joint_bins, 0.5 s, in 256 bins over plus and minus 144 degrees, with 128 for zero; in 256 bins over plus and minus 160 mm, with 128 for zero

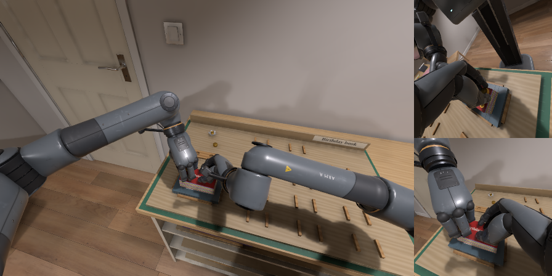R joints 44 54 -53 131 -152 67 -71, 457 25 93, 14 60 -79, 97 -23 0, 14, tips 17 32 124, 25 62 124, 6 62 125, -13 40 66. L joints 58 51 -52 103 114 -94 -83, 462 89 88, 0 -1 -100, 82 57 0, 15, tips 18 -30 124, 25 -61 125, 6 -61 125, -13 -40 59. Torso joints 618. Base. Camera 132 3 558, 73 2 -68, 3 -100 0

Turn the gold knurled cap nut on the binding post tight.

128 128 128 128 128 128 128 40 128 128 128 128 128 128 128 128 128 128 128 128 121 139 130 141 122 150 157 61 128 132 128 128 124 128 128 124 128 128 128 129 128 128 128 128
